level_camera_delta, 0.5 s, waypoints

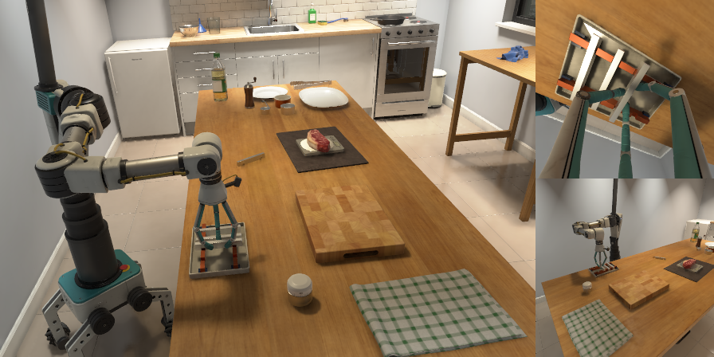R -174 738 1007, 1 100 -1, 9 -1 -100, 25, tips 0 -5 199, 22 15 200, -21 15 200. Base. Camera 783, -2 47 88, 100 4 0

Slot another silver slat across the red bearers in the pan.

R500516500500501501485t500517494i493487497m506488497 B500500500
